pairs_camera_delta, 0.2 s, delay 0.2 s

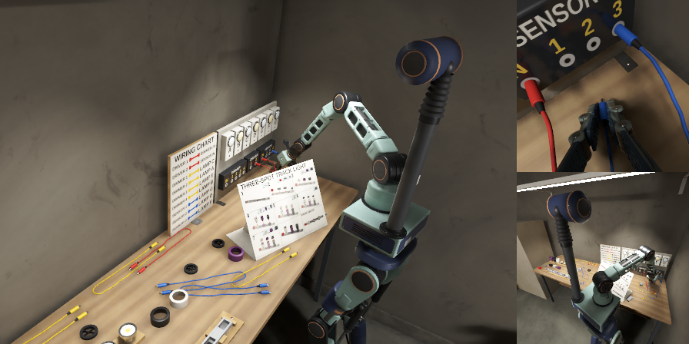R 83 -7 2152, -46 45 77, 77 -24 60, 15. Base. Camera 1036, 10 -87 -48

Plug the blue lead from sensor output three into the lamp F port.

position x=-1 y=+2 z=+0 rotation rx=-0.2 ry=-0.1 rz=+0.0 grip=-15 | base forward=+0 left=+0 turn_left=+0.0
